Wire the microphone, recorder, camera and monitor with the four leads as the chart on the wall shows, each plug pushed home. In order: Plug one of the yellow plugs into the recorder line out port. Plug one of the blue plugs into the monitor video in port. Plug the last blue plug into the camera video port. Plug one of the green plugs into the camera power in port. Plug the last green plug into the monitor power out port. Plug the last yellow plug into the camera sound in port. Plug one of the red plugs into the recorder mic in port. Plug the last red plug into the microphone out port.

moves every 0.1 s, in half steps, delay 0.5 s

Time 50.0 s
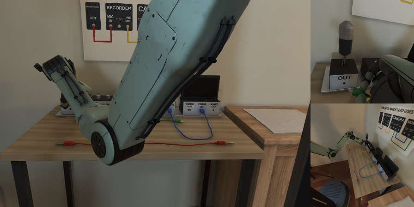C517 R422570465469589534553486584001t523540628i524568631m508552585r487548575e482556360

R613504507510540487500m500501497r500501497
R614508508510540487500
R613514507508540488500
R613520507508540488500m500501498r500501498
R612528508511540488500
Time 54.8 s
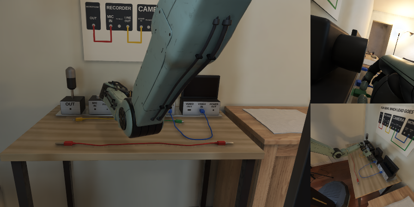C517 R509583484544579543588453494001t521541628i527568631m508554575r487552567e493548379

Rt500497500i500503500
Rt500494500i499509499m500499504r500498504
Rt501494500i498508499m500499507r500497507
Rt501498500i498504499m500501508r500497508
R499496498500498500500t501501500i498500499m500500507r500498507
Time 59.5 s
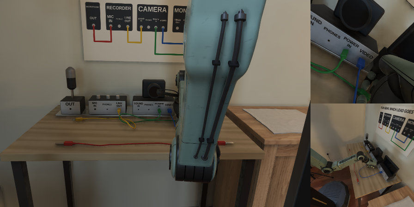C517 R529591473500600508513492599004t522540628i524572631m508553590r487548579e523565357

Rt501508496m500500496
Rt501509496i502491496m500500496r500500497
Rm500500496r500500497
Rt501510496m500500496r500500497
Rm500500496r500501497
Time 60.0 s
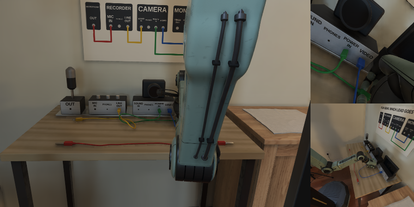C517 R529591473500600508513492599001t522540628i525569630m508552587r487549578e523565357

R507498497500498500500m500500496r500501497
R525496490500492500500
R540496486500486500500m500501497r500501497
R542498485500484500500
R537502486500486500500
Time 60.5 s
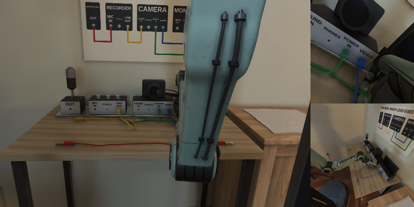C517 R529591473500600508513492599001t522541628i525569630m508552581r487549573e523565357

R530502489500490500500m500501499r500502498
R521502494500494500500
hold
hold
hold
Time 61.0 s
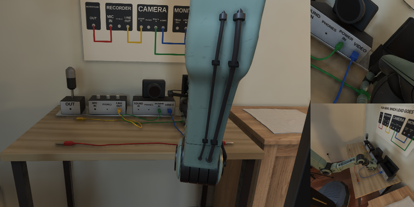C517 R538590470499600508502492600001t522541628i525569630m508553576r487550569e527565356

Rt502508497i501492496
Rt501503499i500497499
Rt500499500i500501500
hold
Rt500499500
Rt500499500i500501500
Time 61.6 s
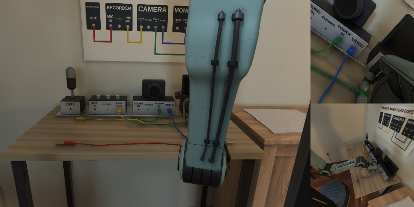C517 R540591469499600508499492600002t522541628i525569630m508554576r487552567e528565355

Rt500498500i500502500
Rt500493501i499508499m500499503r500499502
Rt500493500i498508499m500499507r500497507
Rt500496500i498506500r500497509
Rt501500500m500500507r500497508
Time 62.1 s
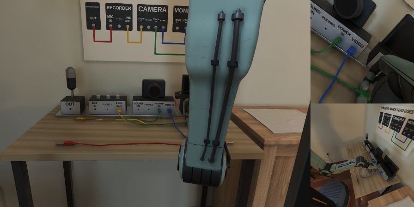C517 R540591469499600508499492600004t522539628i525570631m508554576r487552567e528565356

R499492498502498490500m500500507r500499506
R497484500504494476500t500501500
R496482501507492464500m500500504
R496484501508490455500r500500501
R494486499508488450500
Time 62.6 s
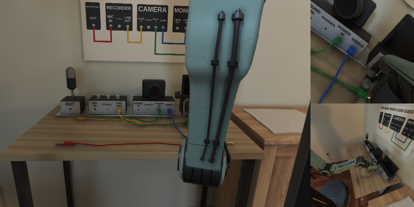C517 R540591469499600508499492600014t522532628i524578630m508553582r487549573e528565356

R494488499510488448500
R494490499511490450500
R494492499510490451500
R494492499507490458500
R497496500507492467500
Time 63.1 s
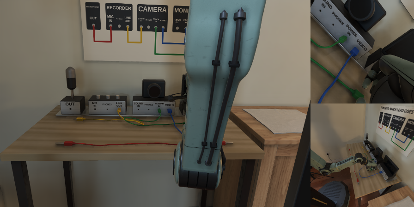C517 R541586469528595514489489599013t522534628i523579630m508553589r487548579e523567352

R498498501506494475500
R497498500505496481500
hold
R500500500500498497500
hold
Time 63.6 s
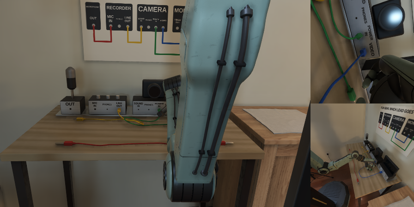C517 R541583470561575525475489596013t522534628i523579630m508553589r487548579e519569346

hold
R496516495500496500500
R494530492502494499500
R496532495502494499500
R499524498
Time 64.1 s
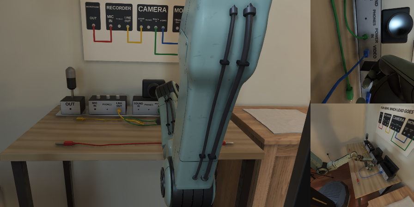C517 R541582470571564529470489595013t522534628i523579630m508553589r487548579e518570343

R500514500
hold
hold
R499500498t501501501i500498500
Rt501504500i501495500
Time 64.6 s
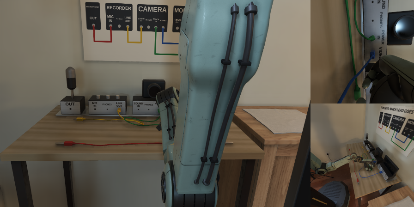C517 R540587469570564532467489594013t522534628i523579630m508553589r487548579e519570340

R497500500
R497500500t501504500i501495500
R497500500i500495500
R499496498i500495500
R506474501501494502500t500502500i500495500
R512452503500488503500t500499500i500498500
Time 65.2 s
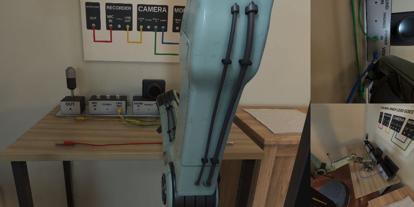C517 R540589469570564532466489594010t522536629i524576631m508553589r487548579e519570339

R522450502500480503500t500504497i501495497m500500499r500500499
R529460505503472503500t501511494i502490493m500499496r500500497
R532464505504470505500t502516492i503485491r500500496
R532470505504468505500i503487493m500500496
R532480505503468503500t502517492i503485492m500500496r500500497
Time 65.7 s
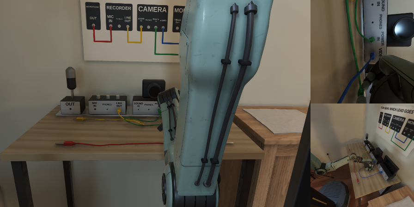C517 R540585469568564535464489592003t522539629i524569631m508553589r487548579e519570339

R533484507503468503500i502485492m500500496r500500497
R533486507502466506500t502517492i500484492m500500496r500500497
R535490505502464506500m500500496r500501497
R539492507502462506500m500500496r500501497
R543498506502458506500
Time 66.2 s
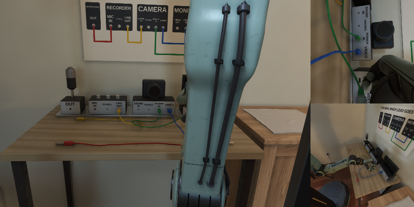C517 R547575471554565553440485579001t522540628i527568630m508552585r487548575e523570339

R547502508502454506500m500501497r500501497
R546506509502454506500
R546510509502454506500
R542512510502458506500t504518491i501485490m500501499r500502499
R534514514501466504500
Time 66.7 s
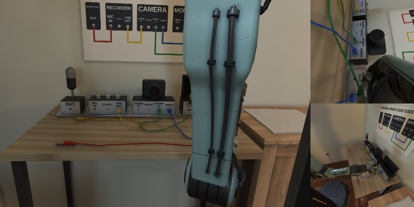C517 R556572473530565570418481554000t522540628i527567631m508552578r487549571e532568346

R528518516500470503500
R525520521500474503500
R520520528500480503500
R515520529500484503500
R508520527498490501500
